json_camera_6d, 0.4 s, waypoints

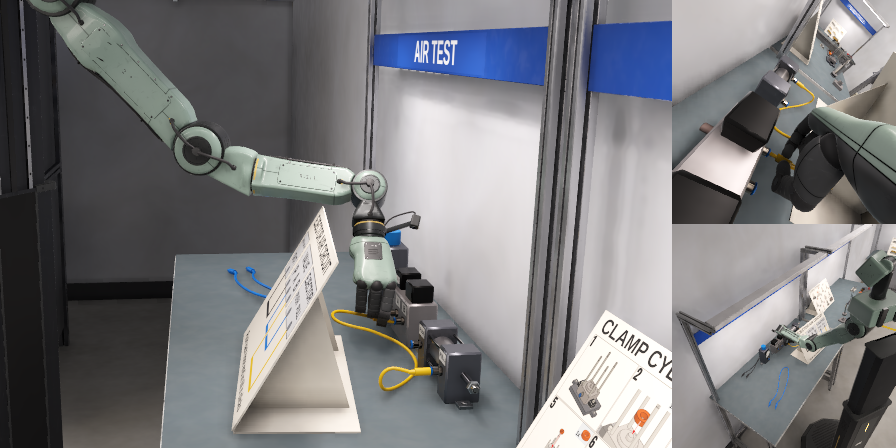R 81 191 1590, -5 96 29, 7 29 -95, 0, tips 23 43 128, 25 67 130, 8 54 76, -14 52 67. Base. Camera 565, 3 -98 -21
{"arm": {"position": [0.081, 0.191, 1.590], "rotation": [0.996, 0.033, 0.080, 0.067, 0.294, -0.954], "gripper": 0.000, "thumb": [0.023, 0.043, 0.128], "index": [0.025, 0.067, 0.130], "middle": [0.008, 0.054, 0.076], "ring": [-0.014, 0.052, 0.067]}, "base": [0.000, 0.000, 0.000]}

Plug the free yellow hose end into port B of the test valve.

{"arm": {"position": [0.086, 0.190, 1.591], "rotation": [0.996, 0.032, 0.081, 0.068, 0.294, -0.953], "gripper": 0.000, "thumb": [0.026, 0.064, 0.117], "index": [0.030, 0.046, 0.115], "middle": [0.008, 0.054, 0.075], "ring": [-0.014, 0.052, 0.067]}, "base": [0.000, 0.000, 0.000]}
